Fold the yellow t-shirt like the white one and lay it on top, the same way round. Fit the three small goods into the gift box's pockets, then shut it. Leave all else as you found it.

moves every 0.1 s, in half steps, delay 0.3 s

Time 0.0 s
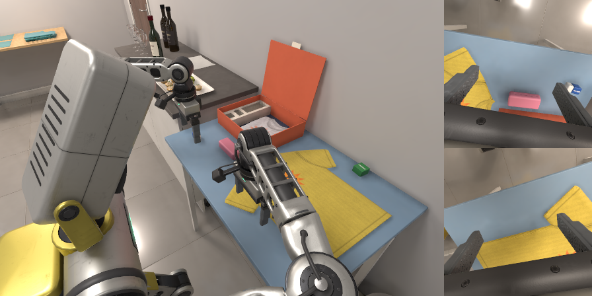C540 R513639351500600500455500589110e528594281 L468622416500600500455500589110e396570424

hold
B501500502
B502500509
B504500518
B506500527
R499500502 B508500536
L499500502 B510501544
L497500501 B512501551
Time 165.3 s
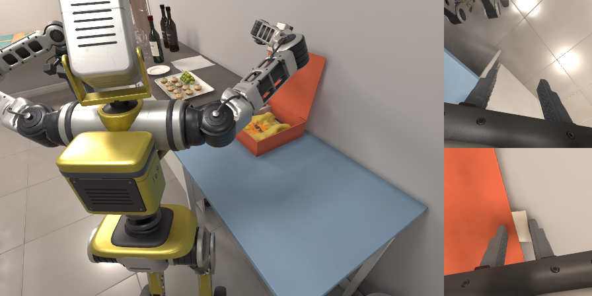C540 R575585517577544547537410522032e545560420 L376600441500600500409500541060e316569409

R488506492
R484506490
R481506487
R479506486497500503500
R479506486
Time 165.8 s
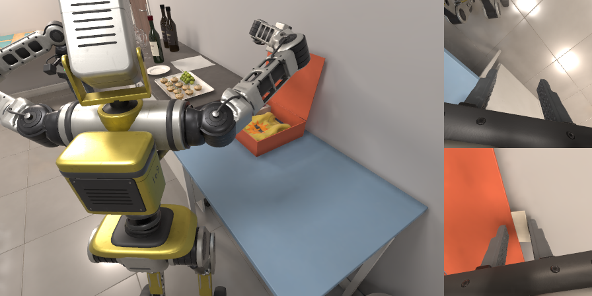C540 R573585515577543548537410522030e546559418 L376600441500600500409500541060e316569409

R479506486497502503500
R477506486496502505500
R477508486496500505500
R478508484
R478508484497500503500
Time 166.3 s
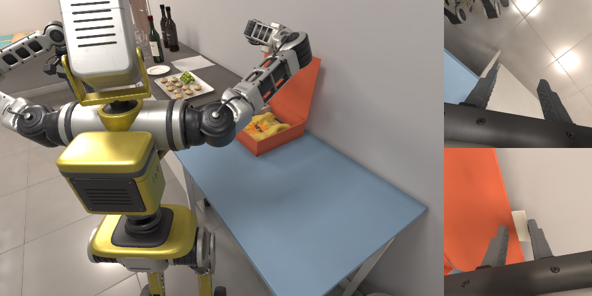C540 R567584512576544547538410523030e546558417 L376600441500600500409500541060e316569409

R479508486496500505500
R481508487495500507500
R481510487
R482510490496500505500
R484510490496500505500
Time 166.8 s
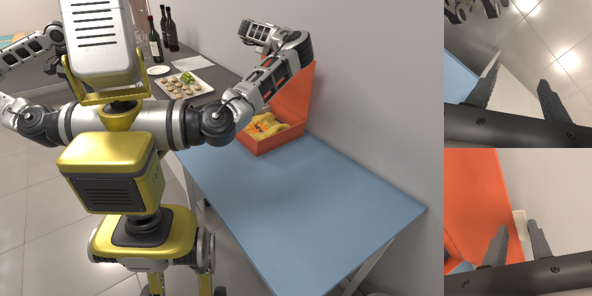C540 R561584508575547546540412524030e547557416 L376600441500600500409500541060e316569409

R487506493
R491502495
R496500499
hold
hold
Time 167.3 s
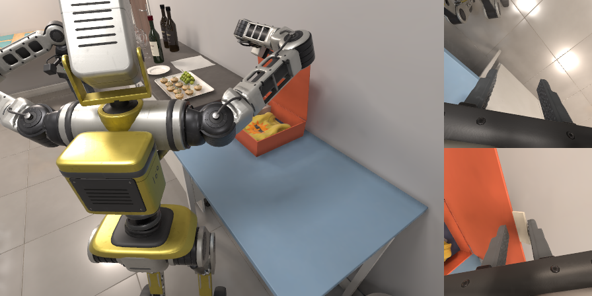C540 R557586505573551545543414526029e547557415 L376600441500600500409500541060e316569409

R494500498499500502500
R489502494496500505500
R481504489495500509500
R472506484494500511500
R464510477492500512500
R459512473491500514500
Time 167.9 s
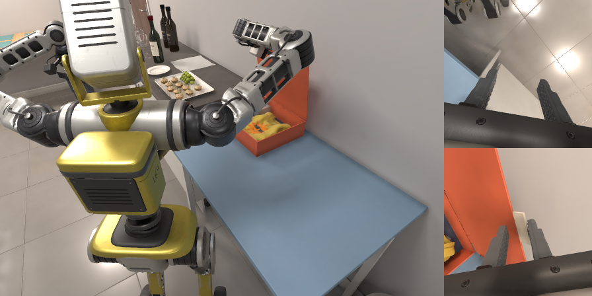C540 R555587504572553544546415528029e547556415 L376600441500600500409500541060e316569409

R453516471491500514500
R451522470491500514500
R449528471493500513500
R451534470495502509500
R451538470495502507500
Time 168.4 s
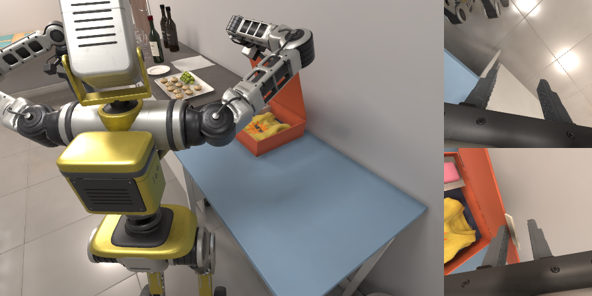C540 R544590498565565540555424534029e547556415 L376600441500600500409500541060e316569409

R453540471496500505500
R453544471
R455548471
R456554474e490506516
R460560475e487508519
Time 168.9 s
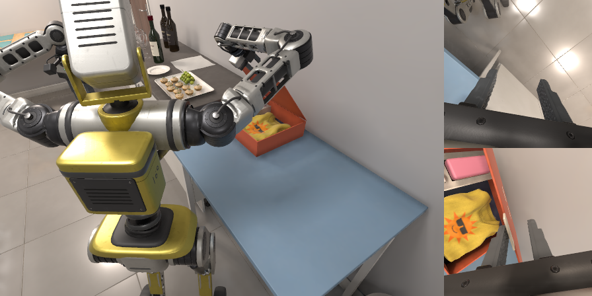C540 R531599490560570537560429536029e546557417 L376600441500600500409500541060e316569409

R461560478
R465560479
R471558481
R472558482
R476558485
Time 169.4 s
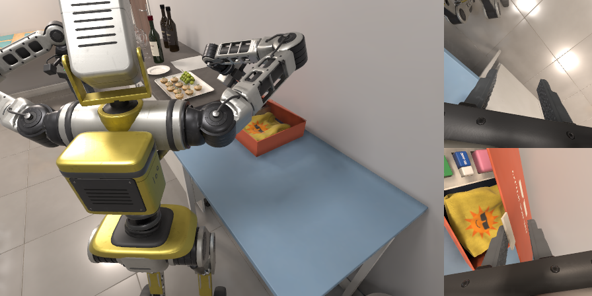C540 R519615483560570537560429536029e543561422 L376600441500600500409500541060e316569409

R477558488
R482556490
R484554490
R488550492
R489546494e488518515
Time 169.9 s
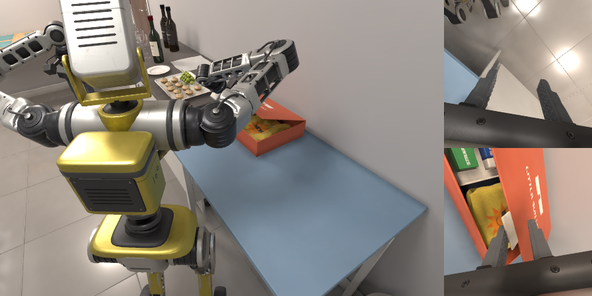C540 R512630479560570537560429536029e539567428 L376600441500600500409500541060e316569409

R493540495e487512512
R495536496
R496532499
R496530499
R496526499
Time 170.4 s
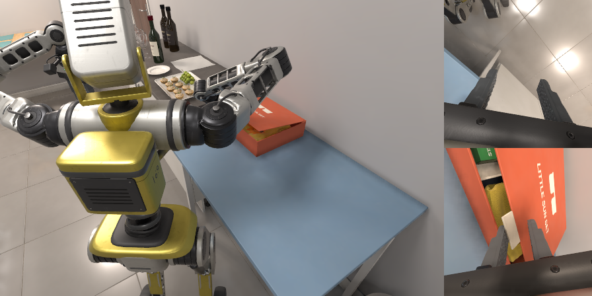C540 R510643477560571537560429536029e536572432 L376600441500600500409500541060e316569409

R498522499
R498518499
R498516499
R501514498
R501512498
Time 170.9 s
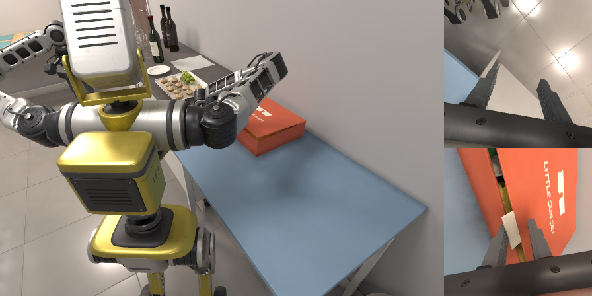C540 R509650477560571537560429537029e534576434 L376600441500600500409500541060e316569409

R500510500
R500510500
R500508500
R500506500
R500504500
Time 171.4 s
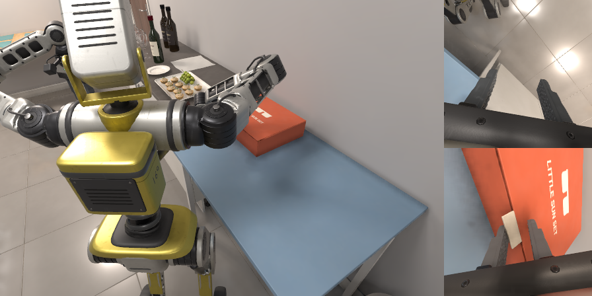C540 R509654476560571537560429537029e534578434 L376600441500600500409500541060e316569409

hold
hold
hold
R496498499499500502503
R493496495499500502510
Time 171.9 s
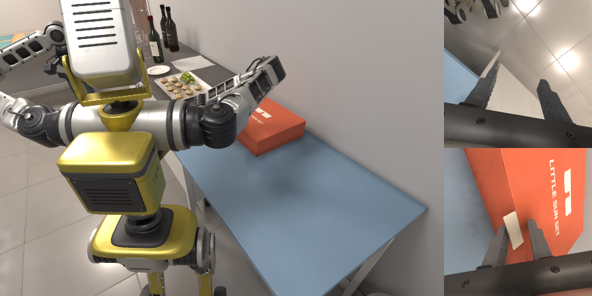C540 R509655476560571537560429537029e534579435 L376600441500600500409500541060e316569409

R488490492500500500500
R482482490501500498510
R477472488
R472462484500500500511
R471450481
R469440481498500499511
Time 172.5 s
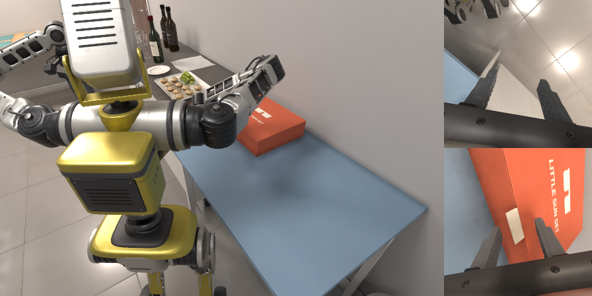C540 R506652475560571537561429537049e532577435 L376600441500600500409500541060e316569409

R467426480e483454500
R467416480500500500506e479430495
R472418484e476424489
R476430485500502500503e475430487
R482448490e481448487
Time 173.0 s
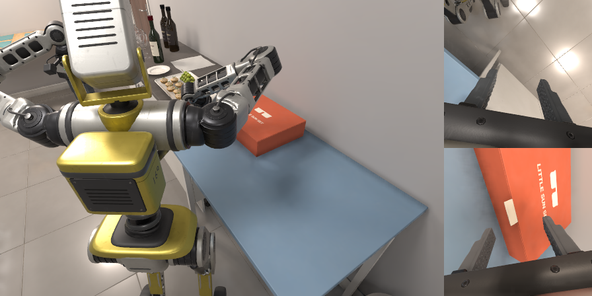C540 R497636469560571537560430537077e528566435 L376600441500600500409500541060e316569409

R489464494e485462488
R495482496e492478493
R498494499
hold
hold
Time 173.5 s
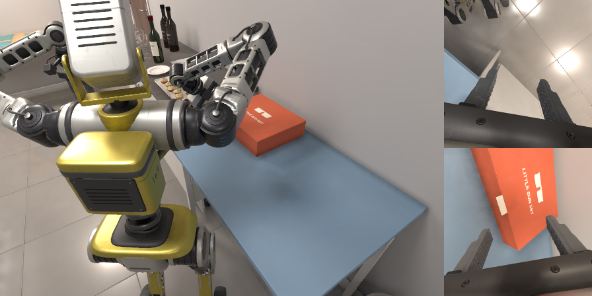C540 R492621466560571537561430536080e524553432 L376600441500600500409500541060e316569409

hold
hold
hold
hold
hold
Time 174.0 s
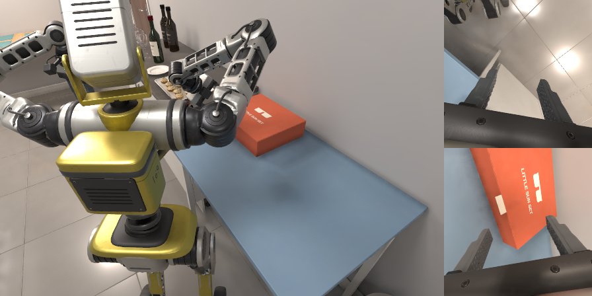C540 R492620466560571537561430536080e524553432 L376600441500600500409500541060e316569409

hold
hold
hold
hold
hold
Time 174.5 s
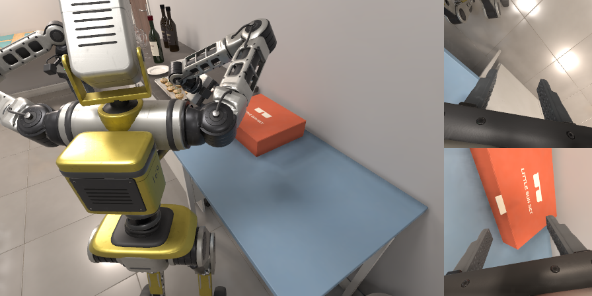C540 R492620466560571537561430536080e524553432 L376600441500600500409500541060e316569409

done
